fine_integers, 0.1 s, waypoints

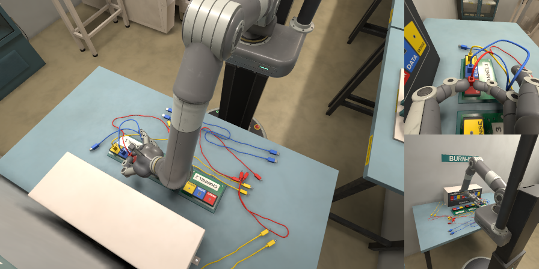R 588 -242 68, -9 -81 -58, -99 10 2, 6, tips 0 -17 158, 30 94 176, 0 13 160, -30 95 176. Base. Camera 778 136 839, -44 -20 -87, -43 90 1
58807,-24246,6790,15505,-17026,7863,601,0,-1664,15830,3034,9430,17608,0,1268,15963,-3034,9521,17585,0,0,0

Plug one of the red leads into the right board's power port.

58781,-24288,5917,15493,-17011,7851,0,0,-699,15321,3034,9491,17646,0,-176,15204,-3034,9458,17666,-3,-1,-1
